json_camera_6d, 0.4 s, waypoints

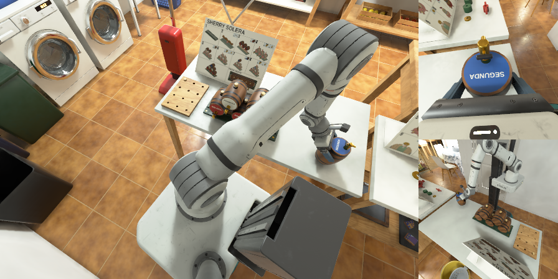R 543 43 812, 66 61 44, -47 79 -39, 98. Base. Head -55 61. Camera 833, 0 -49 -87
{"arm": {"position": [0.543, 0.043, 0.812], "rotation": [0.591, -0.051, -0.805, -0.466, 0.793, -0.393], "gripper": 0.098}, "base": [0.000, 0.000, 0.000], "head": [-0.960, 1.064]}

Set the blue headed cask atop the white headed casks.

{"arm": {"position": [0.503, 0.008, 0.756], "rotation": [0.456, 0.422, -0.784, -0.681, 0.733, -0.001], "gripper": 0.088}, "base": [0.000, 0.000, 0.000], "head": [-0.960, 1.064]}
